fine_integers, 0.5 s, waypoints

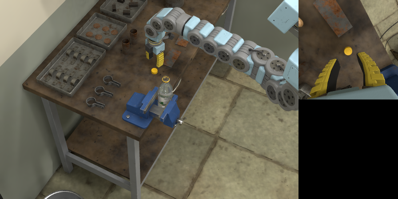R 803 157 79, 0 0 -100, -99 -13 0, 48. Base. Camera -390 983 1656, 51 -34 -79, -56 -83 0
80348,15724,7865,-23643,20643,-23,4819,0,0,0

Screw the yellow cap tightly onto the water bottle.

80383,15760,785,-23648,20645,-35,4743,-15,-13,0
